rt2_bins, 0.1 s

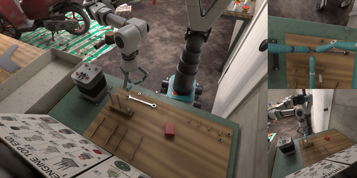R 455 -278 65, 0 0 -100, 54 84 0, 21, tips 0 -17 168, 15 8 167, -15 8 167. Base. Camera 905 -74 662, -57 -25 -78, -32 94 -7

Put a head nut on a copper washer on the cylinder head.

0 128 134 123 128 128 120 225 128 128 128 128 128 128 128 128 128 128 128 128
